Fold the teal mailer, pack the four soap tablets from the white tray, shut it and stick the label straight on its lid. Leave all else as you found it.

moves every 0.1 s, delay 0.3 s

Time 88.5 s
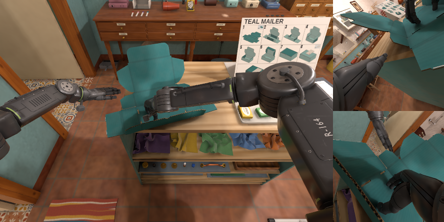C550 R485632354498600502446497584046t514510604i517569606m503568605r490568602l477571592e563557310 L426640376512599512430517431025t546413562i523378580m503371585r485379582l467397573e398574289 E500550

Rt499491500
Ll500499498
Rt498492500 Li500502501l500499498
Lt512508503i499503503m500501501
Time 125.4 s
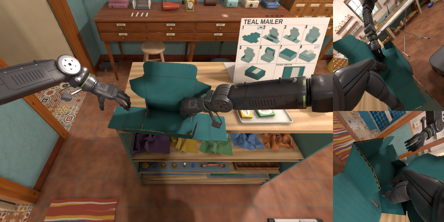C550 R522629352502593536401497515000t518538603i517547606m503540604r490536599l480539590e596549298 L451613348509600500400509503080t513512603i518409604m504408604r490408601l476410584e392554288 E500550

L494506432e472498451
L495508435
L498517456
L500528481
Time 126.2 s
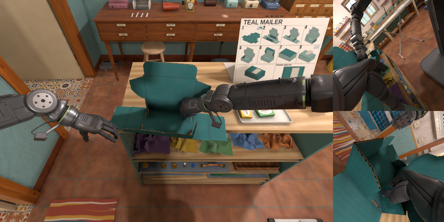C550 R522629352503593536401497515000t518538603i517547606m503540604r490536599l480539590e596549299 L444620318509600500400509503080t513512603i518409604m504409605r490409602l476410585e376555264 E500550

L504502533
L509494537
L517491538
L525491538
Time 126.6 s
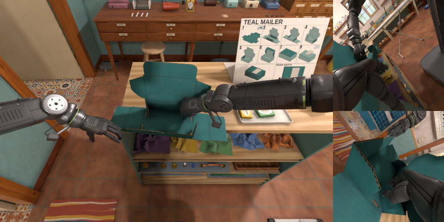C550 R522629352502593536401497515000t518538603i517547606m503540604r490536599l480539590e596549298 L444629322509600499401509504080t513512603i518409604m504409605r490409602l476410585e379558270 E500550

L533493534
L539496529r499498499e528500534
L541500519
Rt502537472m502489493l496501501 L539503509
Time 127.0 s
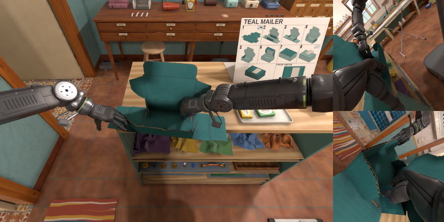C550 R522629352503593536401497515000t518538603i517547606m503540604r490536599l480539590e596549298 L449626335509600499400509504080t513512603i518409604m504409605r490410602l476410585e385558279 E500550

L533506499
L526507492
L517505491r500501500
L509501493i500497499
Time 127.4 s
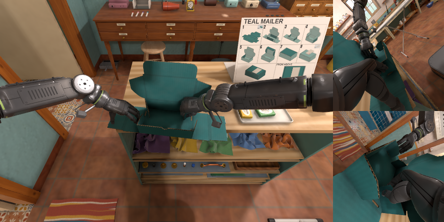C550 R522628352502593536401497514000t518538603i517547606m503540604r490536599l480539591e596549298 L461626341509600499400509504080t513512603i518411604m504409605r489408601l476410585e393558288 E500550

L497488498
L487474500i501497499e490486491
L479456495i501497499e483477485
L476447489
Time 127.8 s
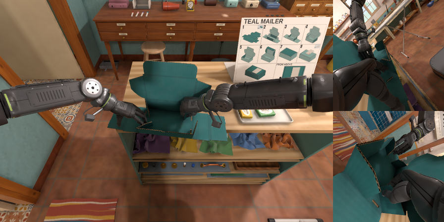C550 R522628352502593536401497514000t518538603i517547606m503540604r490536599l480539591e596549298 L466627339509600499400509503080t513512603i517411604m504409605r489409601l476410585e395559290 E500550

L482456487
L489473491i500500499
Li500501501
hold
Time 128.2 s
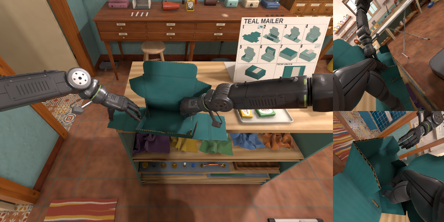C550 R522628352502593536401497514000t518538603i517547606m503540604r490536599l480539591e596549298 L460615338509600500400509503080t513512603i518408603m504409605r489409601l476410585e391553286 E500550

hold
hold
hold
hold
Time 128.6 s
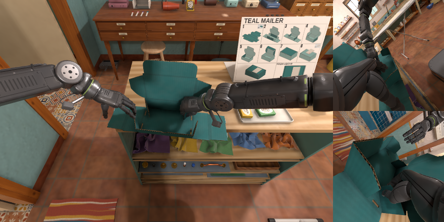C550 R522628352502593536401497514000t518538603i517547606m503540604r490536599l480539591e596549298 L458610336509600500400509503080t513512603i518409603m504409605r489409601l476410585e388550283 E500550

hold
Ri499473484 L500500500
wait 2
L489506510501495494500t500494502i500506502m500506500r500504501l501505503
L479513521502489488500t500489502i500511502m500512500r500509501l501510505
L469519530503485483500t500489501i500511501r500511501l501509505
L464521533503483481500t500491500i500509500m500512500r500513500l500508504
L463522534504482480500t499490500i500510500m500513501r500512500l500503501
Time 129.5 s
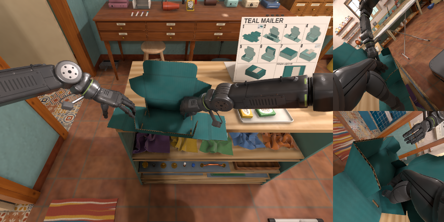C550 R522628352502593536401497514000t518538603i517547605m503540604r490536599l479539591e596549298 L457611337511599500401511502080t513509604i518412605m504413605r489411602l476413586e387550283 E500550

L462522534504481480500t499488500i500512500m500511500r500512500l500507502e499537489
L463523534504481480500t500494500i500504500m500501500r500505500l500506501e504542492
L465524532504482480500t502478497i500511499m500504499r500504500l500506500e509547494
L474528523505487481500t500499500i500502500m500502500l499500499e513547496
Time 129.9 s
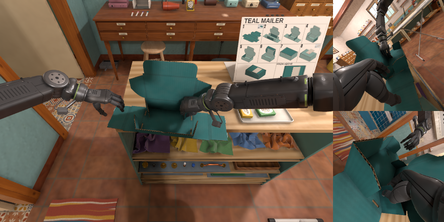C550 R522628352502593536401497514000t518538603i517547605m503540604r490536599l480539591e596549298 L448616348531595506406531486054t512495605i518427605m504429605r489427602l477424591e385559280 E500550

L485532512506492481500t500492499i500506500m500505500l499501498e516548496
L494535503507496481500t499507501i500498501m500501501e520548498
L500535498507498482500i500498500e523545499
L509527496505500487500m500499500e521537499
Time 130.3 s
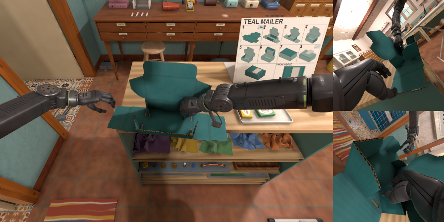C550 R522629352502593536401497514000t518538603i517547605m503540604r490536599l480539591e596549298 L439623357546588515417548473034t513481604i518436605m504433605r489432602l477432593e387572278 E500550

Rt501536472m502488492 L517516495503501492500e516527498
L524507495501502497500e511519497
L526502496500503499500e509514498
L520500497
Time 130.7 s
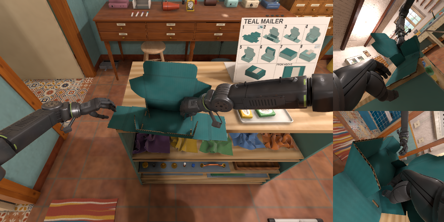C550 R522628352502593536401497514000t518538603i517547605m503540604r490536599l480539591e596549298 L439633357562575522429566475041t512487605i518434605m504434605r489433602l476432591e393586277 E500550

L512500498
hold
hold
hold
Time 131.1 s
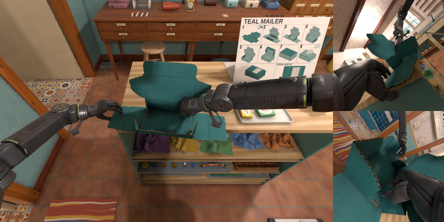C550 R522628352502593536401497514000t518538603i517547605m503540604r490536599l480539591e596549298 L446634356563574521429567477041t512487605i518434605m504434605r489433602l476432591e396591276 E500550

hold
L500490500
L501480499
L505470499501504498500
L510466497501507496500
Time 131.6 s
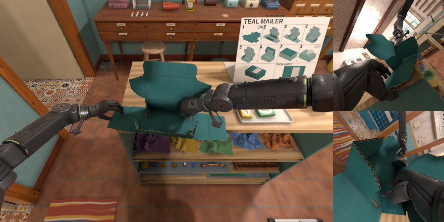C550 R522628352502593536401497514000t518538603i517547605m503540604r490536599l480539591e596549298 L447634356564574521429567477041t512487605i518434605m504434605r489433602l476432591e396591276 E500550

L515467497501511498500
L519470496500513501500
L521473496499513504500t501499499
L522475496499513506500
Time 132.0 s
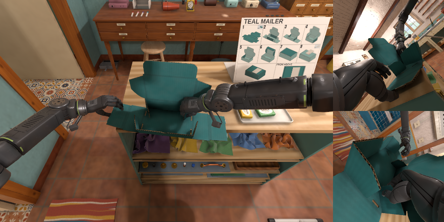C550 R522628352502593536401497514000t518538603i517547605m503539604r490536599l480539591e596549298 L449626356566573519430568480042t512489605i518434605m504434605r489433602l476432591e394589276 E500550

L523479496499513509500t501498500
L523483497499513512500
L524486496499513515500t502496500
L524488496499513516500
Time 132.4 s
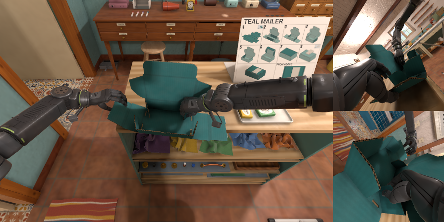C550 R522628352502593536401497515000t518538603i517547605m503539604r490536599l480539591e596549298 L455618354565576509425565490043t512490604i518434605m504434605r489433602l476432591e395585279 E500550

L523491496500511518500
L522493496500509518500t501496500
L521495496501508519500
Rt500536473i499472484l496501501 L519496496501507519500
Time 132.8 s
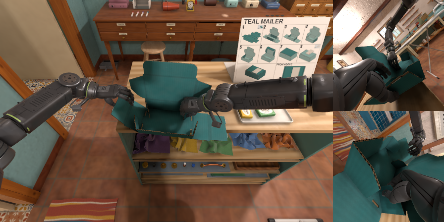C550 R522628352502593536401497514000t518538603i517547605m503540604r490536599l480539591e596549298 L461614353555583501417555499043t513489604i518434605m504433605r489433602l476432591e397581285 E500550

L514497497501505514500
Lt500497500
hold
hold
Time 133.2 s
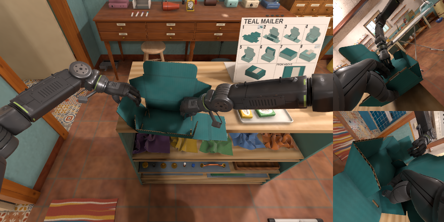C550 R522628352502593536401497514000t518538603i517547605m503540604r490536599l480539591e596549298 L467613352535593497407536508041t513488604i518434605m504433605r489433602l476432591e400576290 E500550

hold
L502500506
L503500512
L503499518t499498500
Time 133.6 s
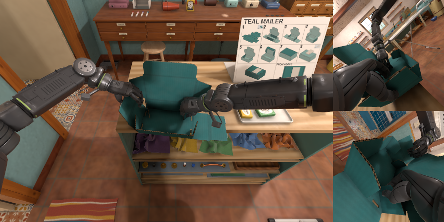C550 R522628352502593536401497514000t518538603i517547606m503540604r490536599l480539591e596549298 L468613351531595497405531510041t513487604i518434605m504433605r489433602l476432591e401574292 E500550

L504499519
L502499515
L501500507t499498500e508496507
L500500495
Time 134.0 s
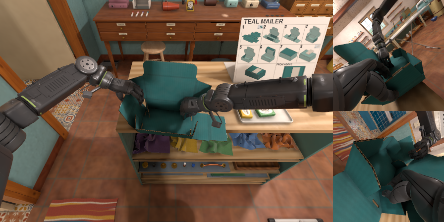C550 R522628352502593536401497515000t518538603i517547606m503540604r490536599l479539591e596549298 L469613355531595497406531510041t513487604i518434605m504433605r489433602l476432591e403574294 E500550

Rt500536474l499500500 L498500486t499498500
L498500485t499498500
hold
hold
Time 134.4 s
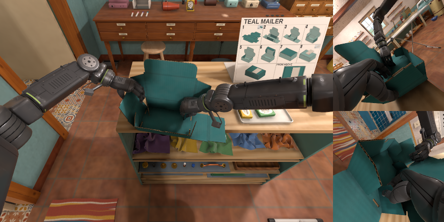C550 R522629352502593536401497515000t518538603i517547606m503540604r490536599l478539591e596549298 L469613357531595497405531510041t513488605i518434605m504433605r489433602l476432591e406573296 E500550

hold
Lt502499500
hold
Rl500500499
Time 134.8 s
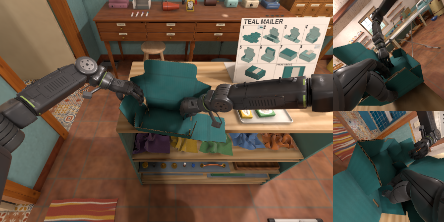C550 R522629352502593536401497515000t518538603i517547606m503540604r490536599l478539591e596549298 L469613354531595497405531510041t511488605i518434605m504433605r489433602l476432591e403574293 E500550

R500506498
R500508498 L501499500499500500500t502498500
Ri499472483l499501501 L501499502495500501500
L502499505491500502500
L502500507488500502500
L502500508486500503500e524492518
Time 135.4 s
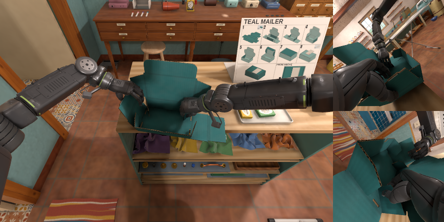C550 R522629352502593536401497515000t518538603i517547606m503539604r490536599l479539590e596549298 L469613354531595497405531510042t512488605i518434605m504433605r489433602l476432591e403574293 E500550

Rt503537470i499474485m501491494l499499500 L502501508485500503500e526488520
L502501508486500503500e527484521
L501500507490500502500e521486515
Lt499498500
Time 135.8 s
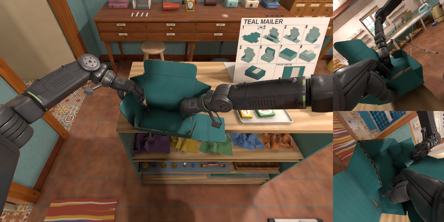C550 R522629352502593536401497515000t518538603i517547605m503539603r490536599l478540591e596549298 L469613355529595486405530507042t514488605i518434605m504433605r489433602l476432591e408573297 E500550

L499499499504500500500
L499499494512500498500t498498499
L498499490519500497500
L498498489520500496500
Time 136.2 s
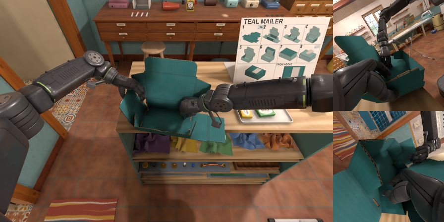C550 R522629352502593536401497514000t518539602i517548606m504540604r490536599l479539591e596549298 L469613357527593475404529503042t514488605i518434605m504433605r489433602l476432591e414569302 E500550

L498498491516500497500t500498500
hold
hold
hold
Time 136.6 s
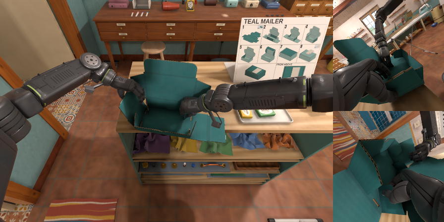C550 R522629352502593536401497514000t518539602i517548606m504540604r490536599l479539591e596549298 L469613355529595489405530507041t512488604i518434605m504433605r489433602l476432591e406569297 E500550

L500500499
Lt502498500
L500500500
L499501504500501499500
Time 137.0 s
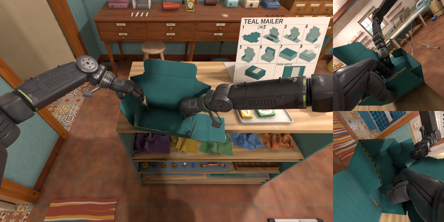C550 R522629352502593536401497514000t518539602i517548606m504540604r490536599l479539591e596549298 L469613354531595497405531510042t511488604i518434605m504433605r489433602l476432591e403569295 E500550

L499503508500503498500
L498504512499504497500
L498505513500505497500
L498503510
L499501506500502499500
Lt500498501
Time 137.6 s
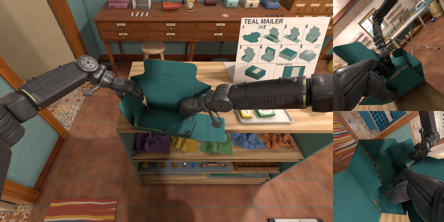C550 R522629352502593536401497514000t518539602i517548606m504540604r490536599l479539591e596549298 L468613356532595496406532512041t513488604i518434605m504433605r489433602l476432591e405570296 E500550

L500500501
Lt499499500
hold
Lt499498500i500503500m500503500r500503500l500505500
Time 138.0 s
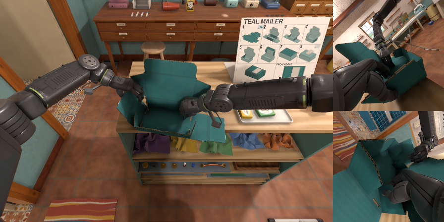C550 R522629352502593536401497514000t518539602i517548606m504540604r490536599l479539591e596549298 L468614359534594495407534515041t514487605i518434605m504433605r489433602l476432591e409571298 E500550

Lt499499500i500505500m500505500r500505500l500507500
Li500505500m500505500r500505500l500507500
Li500505500m500505500r500505500l501506500
Li500504500m500505500r500505500l500506500
Li500504500m500505500r500505500l500505500
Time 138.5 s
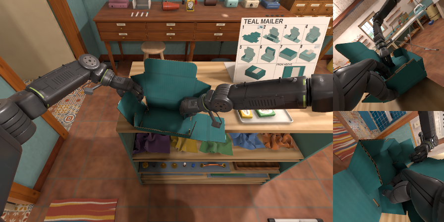C550 R522629352502593536401497514000t518539602i517548606m504540604r490536599l479539591e596549298 L468614359534594495407534515037t513487605i518437605m504437605r489437602l476437591e409571298 E500550

Li500504500m500505500r500505500l500505500
Li500504500m500505500r500505500l500505500
Li500504500m500505500r500505500l500504500
Li500504500m500505500r500505500l500504500
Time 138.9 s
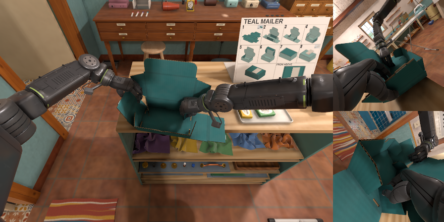C550 R522629352502593536401497514000t518539602i517548606m504540604r490536599l479539591e596549298 L468614359534594495407534515032t513487605i518442605m504443605r489442602l477444591e409571298 E500550

Li500505500m500505500r500505500l500504500
Li500505500m500505500r500505500l500504500
Li500505500m500505500r500505500l500504500
Li500505500m500505500r500505500l500504500
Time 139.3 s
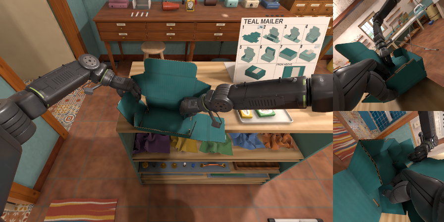C550 R522629352502593536401497514000t518539602i517548606m504540604r490536599l479539591e596549298 L468614359534594495407534515025t513487605i518448605m504450605r489449602l477450591e409571299 E500550

Li500505500m500505500r500505500l500504500
Li500505500
Lt501481496i499506497m500503498r500504500l500503500
Lt502471492i499510494m500504496
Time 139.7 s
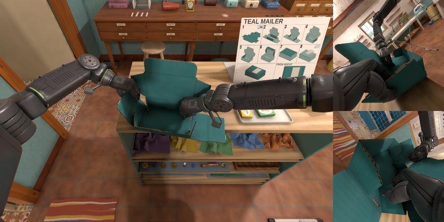C550 R522629352502593536401497514000t518539602i517548606m504540604r490536599l479539591e596549298 L468614359534594495407534515020t513487605i518453605m504455606r489455602l477454591e409571299 E500550

hold
Lt501483494i499507497m500505498r500502500l499503500
Lt502480493i499511496m500507498r502506497
Lt503476490i500513494m501508497r502507497l500502499
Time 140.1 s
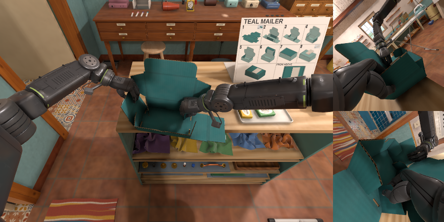C550 R522629352502593536401497514000t518539602i517548606m504540604r490536599l479539591e596549298 L468614359534594495407534515000t513472602i517461602m504460603r489459603l478458591e409571298 E500550

Lt504471486i500515492m502508496l501502499
Lt505467481i499516490m502508495r501505497
Lt505464478i499518489m502509494r501506497
Lt506462475i498518487m502510493
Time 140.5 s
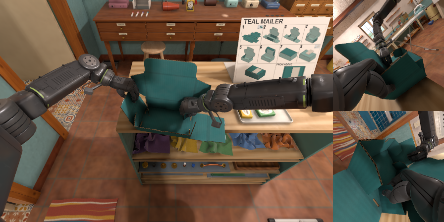C550 R522629352502593536401497514000t518539602i517548606m504540604r490536599l479539591e596549298 L468614359534594495407534515000t513472603i516462603m502462604r490461602l477460591e409571299 E500550

L501500499t506463476
L505498499i498519487r502507496
L509497498
L514496497
L516496496
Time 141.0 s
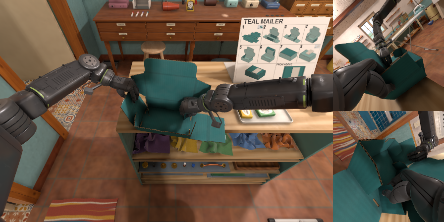C550 R522629352502593536401497514000t518539602i517548606m504540604r490536599l479539591e596549298 L468614359534594495407534515000t513472603i517463603m504462604r489461603l477460591e409571299 E500550

L516497497
L513499497
L509500498
hold
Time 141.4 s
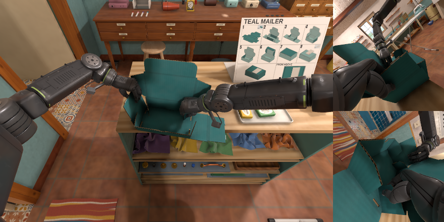C550 R522629352502593536401497514000t518539602i517548606m504540604r490536599l479539591e596549298 L471613358534594495407534515000t513472603i517463603m503462603r488461602l477460591e410571299 E500550

L503500499
hold
hold
hold
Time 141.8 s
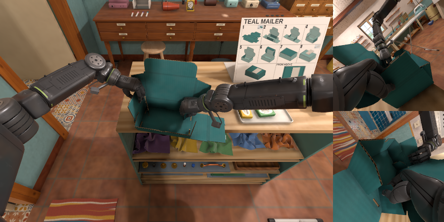C550 R522629352502593536401497514000t518539602i517548606m504540604r490536599l479539591e596549298 L474613358533594494407534515000t513472603i517463603m503462603r488461602l477460591e410571299 E500550

L503501499
L505502499
L505503499
L505504499e502499501
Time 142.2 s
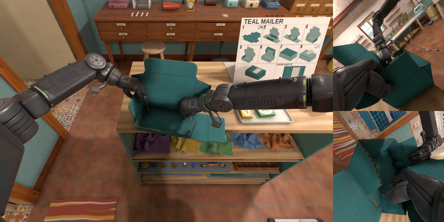C550 R522629352502593536401497515000t518539602i517548606m504540604r490536599l479538591e596549298 L474613358533594494407534515000t513472603i517463603m503462603r488462602l477460591e411571299 E500550

L505505499
L505506499
hold
hold
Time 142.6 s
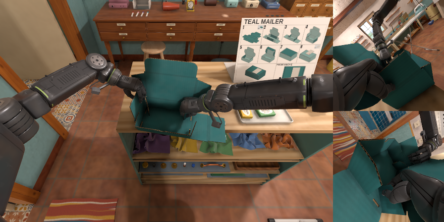C550 R522629352502593536401497515000t518539602i517547605m504540604r490536599l479538591e596549298 L475613358533594495407534515000t513472603i517463603m504462603r488462602l477459592e411571299 E500550

L504506499i498517488m501509494l502503499
hold
hold
L502504499
L500503500
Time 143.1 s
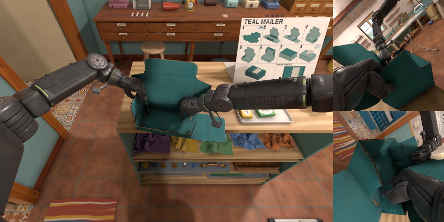C550 R522629352502593536401497515000t518539602i517547605m504540604r490536599l479538591e596549299 L475613358533594495407534515000t513472603i517463602m504462603r488462602l478459592e411570300 E500550

R500506499
R500504499
R500502499
R500500499
hold
